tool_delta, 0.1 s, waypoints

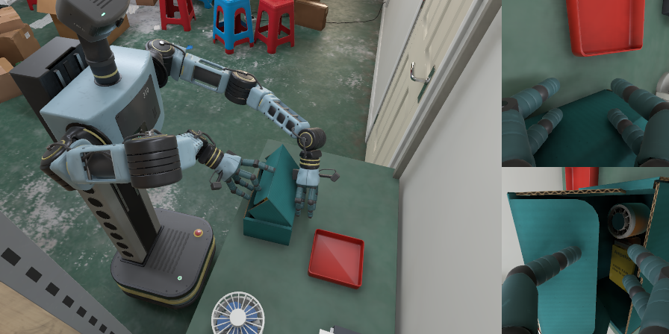R 27 746 572, 82 53 -22, -51 85 13, 46, tips 19 -11 129, 19 50 132, -19 50 132, -19 -70 129. L 183 836 548, -3 80 -60, -32 -57 -76, 50, tips 19 33 131, 19 -33 131, -19 -33 131, -19 33 131. Base. Camera 911, 1 76 65, 100 -1 0

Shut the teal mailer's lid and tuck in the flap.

R499500501483499500499t500501500i500499500m500500500r500500500 L500499500500500500501i500500500m500501500r500500500 B500500500
